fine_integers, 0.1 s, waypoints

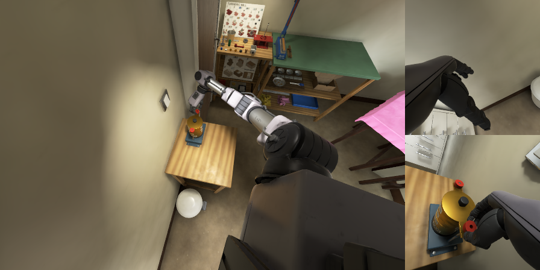R 432 -551 205, -1 2 -100, 41 91 2, 20, tips 15 28 124, 22 64 125, 5 63 125, -12 43 56, -28 41 51. L 170 295 165, 0 0 -100, -97 -25 0, 96, tips 15 12 123, 26 -105 124, 5 -106 125, -16 -106 122, -40 -102 103. Base. Head -67 63. Camera 184 -58 944, 17 -41 -89, -92 -39 0
43214,-55128,20545,-6568,-30530,-325,2036,1517,2796,12390,2197,6401,12530,500,6264,12472,-1177,4278,5574,-2784,4058,5072,16998,29490,16499,-24773,19280,7,9600,1503,1197,12309,2592,-10544,12443,500,-10620,12530,-1612,-10633,12168,-3973,-10204,10318,0,0,0,-11705,11061

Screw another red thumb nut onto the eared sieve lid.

43214,-55131,20145,-6633,-30533,-262,473,1793,5536,11384,2098,4705,11928,500,5220,12035,-1156,4190,5567,-2739,3973,5158,16993,29474,16466,-24680,19433,-3,9600,1503,1195,12310,2592,-10541,12444,500,-10617,12530,-1611,-10632,12169,-3972,-10201,10319,72,22,-9,-11577,11051
